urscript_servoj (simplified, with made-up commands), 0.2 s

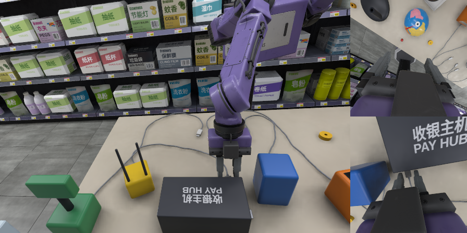R joints 119 5 -42 70 61 -60 -10, 585 -527 60, 17 -9 -98, -43 -90 0, 29. L joints 137 -8 33 44 22 -117 68, 575 34 324, 0 0 -100, 0 -100 0, 94. Torso joints 739. Base. Camera 859 -721 478, -80 22 -57, 34 93 -12
right: servoj([2.0762, 0.0905, -0.7358, 1.2227, 1.0562, -1.0494, -0.1691])
right: rq_move(176)
left: servoj([2.3982, -0.1447, 0.5836, 0.7744, 0.3907, -2.0339, 1.1874])
left: rq_move(0)
set_torso([0.739])
set_base([0.000, 0.000, 0.0000])

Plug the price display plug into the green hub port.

right: servoj([2.2175, -0.0001, -0.7773, 1.4809, 1.0838, -1.0004, -0.2392])
left: servoj([2.4005, -0.1436, 0.5838, 0.7767, 0.3907, -2.0332, 1.1871])
set_base([0.000, 0.000, 0.0002])
